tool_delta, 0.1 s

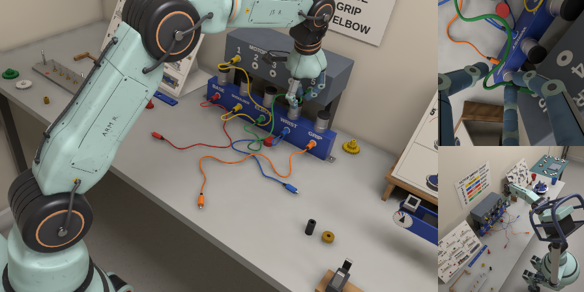R 260 538 877, 17 96 20, 60 -27 76, 26, tips 0 -40 146, 10 5 148, -10 5 148. Base. Camera 729, 5 64 77, 100 -8 0

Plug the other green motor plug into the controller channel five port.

R500500499500500500484t500500500i490495496m511495496 B500500500
